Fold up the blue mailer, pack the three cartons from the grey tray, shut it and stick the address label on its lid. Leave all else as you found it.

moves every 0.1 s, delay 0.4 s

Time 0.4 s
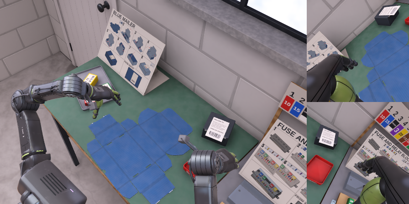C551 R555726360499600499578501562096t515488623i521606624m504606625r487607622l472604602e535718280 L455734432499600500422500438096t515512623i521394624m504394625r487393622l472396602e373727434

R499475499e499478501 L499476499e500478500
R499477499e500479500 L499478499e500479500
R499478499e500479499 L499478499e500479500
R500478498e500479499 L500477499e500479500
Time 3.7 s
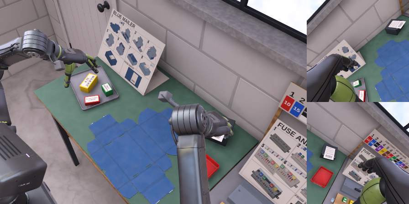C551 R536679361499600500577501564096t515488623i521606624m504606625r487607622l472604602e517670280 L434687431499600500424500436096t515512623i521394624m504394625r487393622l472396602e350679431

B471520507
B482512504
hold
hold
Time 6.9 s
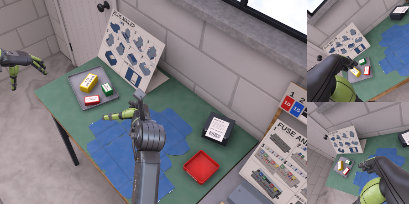C551 R477678384421543543559538571096t515488623i521606624m504606625r487607622l472604602e490688280 L392687428499600500427500432096t515512623i521394624m504394625r487393622l472396602e310679424

R529465499512507552500e502515498
R519465501511505546500e501508502
R508468504510504540500e500502504
R499473506508503536500e500498507
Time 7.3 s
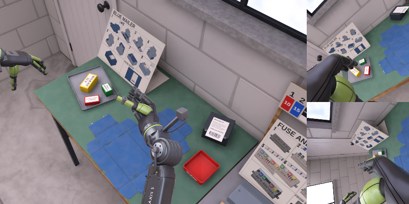C551 R485661388426463556526561575096t515488623i521606624m504606625r487607622l472604602e492697277 L392687428500600500427500432096t515512623i521394624m504394625r487393622l472396602e310679424

R496480507505503535500
R496489508502503535500
R497500508498503535500
R498507506496503535500e499493506
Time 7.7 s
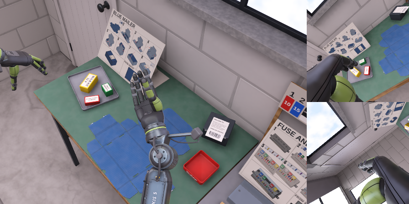C551 R497647389469421553494557582096t515488623i521606624m504606625r487607622l472604602e492701277 L392687428499600500427500432096t515512623i521394624m504394625r487393622l472396602e310679424

R504512502496504538500
R515515495496505543500
R532509482500507550500
R547505468507508558500e500502500
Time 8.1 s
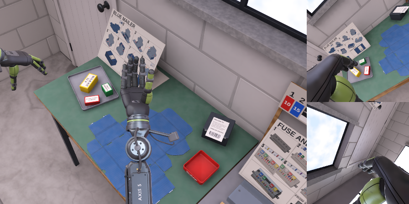C551 R498640393522416550469542585096t515488623i521606624m504606625r487607622l472604602e492699279 L392687429499600500427500432096t515512623i521394624m504394625r487393622l472396602e309679424

R554505456513508565500e501508498
R550510451516507567500e501508496
R537514452516506565500e501506496
R524523459515505562500e501508500
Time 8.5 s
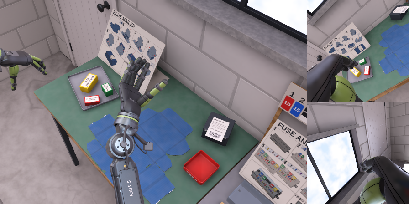C551 R506647391571449549455521587096t515488623i521606624m504606625r487607622l472604602e492698280 L392687429500600500427500432096t515512623i521394624m504394625r487393622l472396602e310679424

R513533471512506558500e500512505
R506553491505509552500e500519516
R501574511498512545500e498527528
R496584524493515536500e495532535
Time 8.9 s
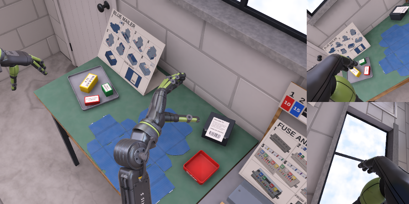C551 R527654372589525538473463589096t515488623i521606624m504606625r487607622l472604602e492701279 L392687428499600500427500432096t515512623i521394624m504394625r487393622l472396602e310679424

R492590527489516530500e491537537
R487581522489515524500e488535535
R483573516490515520500e486533530
R481566511490515517500e484532526
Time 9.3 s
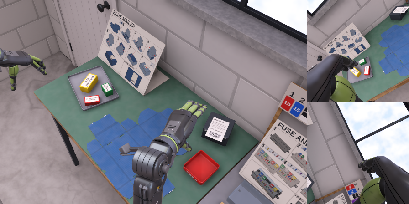C551 R530674366556575535515449585096t515488623i521606624m504606625r487607622l472604602e492709284 L392686428499600500427500432096t515512623i521394624m504394625r487393622l472396602e310679424

R480558507491514515500e484528523
R480551505492512514500e485524519
R481543503493511511500e486521515
R483535501494510509500e487517513
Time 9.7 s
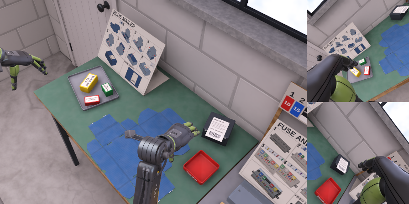C551 R523716376521597510554480582096t515488623i521606624m504606625r487607622l472604602e487725298 L392687429499600500427499432096t515512623i521394624m504394625r487393622l472396602e310679424

R486528500495508507500e489514510
R489520499496506505500e491510508
R492513498497504504500e494506506
R496507498
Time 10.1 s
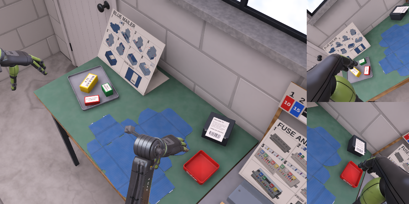C551 R514739378501600495571503571096t515488623i521606624m504606625r487607622l472604602e480736306 L392687429500600500427500432096t515512623i521394624m504394625r487393622l472396602e310679424

hold
R499499499
hold
hold
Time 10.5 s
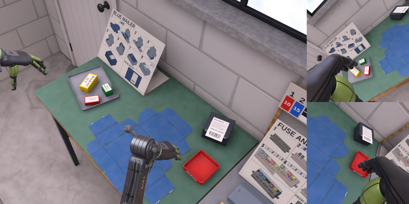C551 R509748378492599489577513563096t515488623i521606624m504606625r487607622l472604602e476741309 L392687429500600500427500432096t515512623i521394624m504394625r487393622l472396602e310679424

hold
hold
R500498498
R500498497
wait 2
R500502499t500501500i500499500m500499500r500499500l500499500 L502501499t500499500i500501500m500501500r500501500l500501500
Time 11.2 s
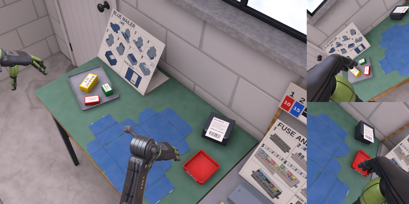C551 R508749378491599489577514563096t515488623i521606624m504606625r487607622l472604602e476742309 L392687429500600500427500432096t515512623i521394624m504394625r487393622l472396602e310679424

R502518500t500512501i500488501m500488500r500488500l500491505 L512516503t500489501i500512501m500512500r500512500l500509505
R504536501t500511501i500487501 L524532508499501501500i500513501l500508504
R505546501t500508501i500492501m500488500r500489500 L530540510499501502500t500492501i500508501m500512500r500512500
R505546502t500506500i500495500m500495500l501496502 L532540510499501502500t500494500i500505500m500505500r500505500l501504502
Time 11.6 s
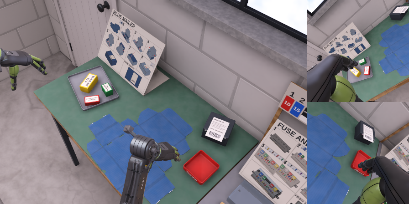C551 R508749378491599489577514563096t515488623i521606624m504606625r487607622l472604602e476742309 L392687429500600500427500432096t515512623i521394624m504394625r487393622l472396602e310679424

R504546502500501500500i500498500m500499500r500496500l501497501 L531540510499501502500t500495501i500502500m500501500r500504500l500502501
R504542501t500517501i500492501m500498500 L529540510499501501500t500482501i500509501m500502500e519506507
R502526500t500507500i500498500m500497500 L529540510499501501500t500495500i500501500r500501500e520504506
Rt500498500i500500499m500498500 L529539510499501501500t500485499i500507500m500505499
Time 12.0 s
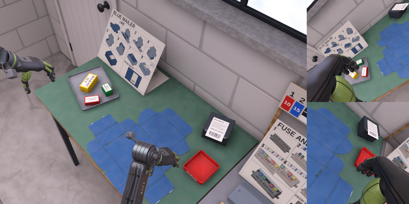C551 R509762378491599489577514563080t515499624i521593625m504595625r488595622l472596607e474748306 L400699432498600499426498433081t515502624i521407625m504406625r488405622l472405607e314681427

Ri500503499 L530539510499501501500t500508499i500497499m500501500
L530540511500501501500
L530540511500501501500
L530540511499501501500i500498500m500499500
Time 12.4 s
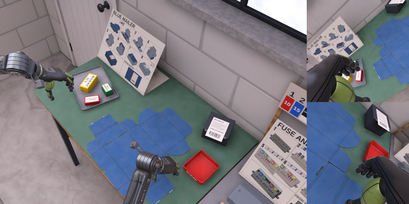C551 R511779379491599488577515562067t515508625i521589626m504592625r488591622l473593608e470754304 L412715437495600497425495434067t515491625i521412626m504408625r488409622l472407608e322684430

L530539511499501501500e533512503
L530540511500500501500e535512501
L530540511500500501500e536514499
L530540511499501501500
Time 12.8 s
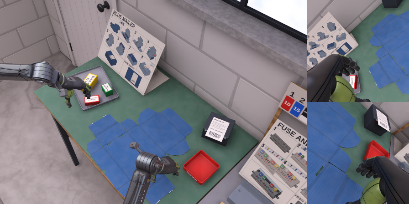C551 R511779379491599489577514562072t515503625i521591625m504591625r488591622l473593608e470754303 L425732442492600497424492435070t515495625i521411625m504410625r488409622l472407608e334688433

L530539512499501501500
L529540511500501501500
L521543508
L511542504500500500500
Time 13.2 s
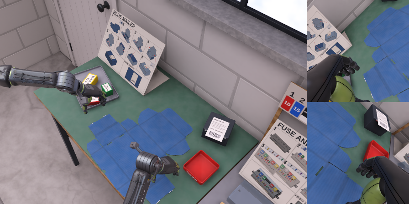C551 R511779379491599488577514562073t515503625i521591625m504591625r488591622l473593608e470754303 L439753448489599495424488436073t515497624i521409625m504409625r488409622l472407608e348694433

L504527502
hold
L499498499
hold
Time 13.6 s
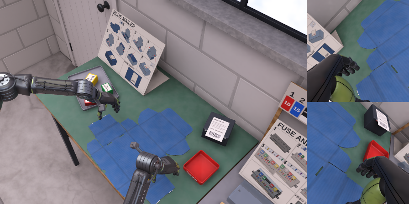C551 R511779379491599489577514562073t515503625i521591625m504591625r488591622l473593608e470754303 L450769452487599494423486438073t515497624i521409625m504409625r488409622l472407608e362704431

hold
Re499499502 Le501508499
L500498499e500519500
L500498500501500500500e499524499
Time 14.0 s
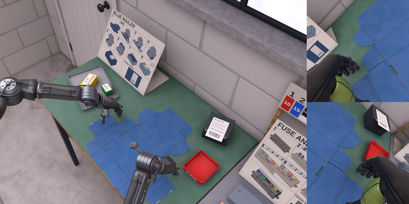C551 R511779379491599489577514562073t515503625i521591625m504591625r488591622l473593608e470754303 L452779453487599494423486438073t515497624i521409625m504409625r488409622l472407608e364708431

Le498525498
L500496500e499526496
Le501527495
Le503524494
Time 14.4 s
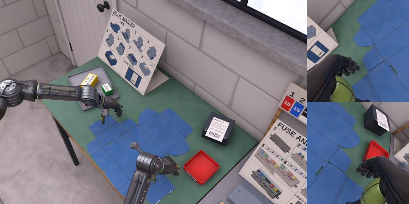C551 R511779379491599489577514562073t515503625i521591625m504591625r488591622l473593608e470755304 L452778453487599494423486438073t515497624i521409625m504409625r488409622l472407608e364711431

L500499499e503526492
R499499499 L500497500501500499500e504526491
L499498500e505525490
L500498500e507523489
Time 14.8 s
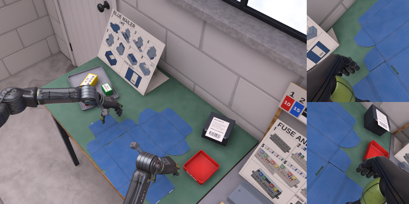C551 R511779379491599489577514562073t515503625i521591625m504591625r488591622l473593608e470754304 L452778453487599494423486438073t515497624i521409625m504409625r488409622l472407608e363722430

L500498500e509523487
Le510522486
L499498500501500500500e511521485
L499498500e512520483
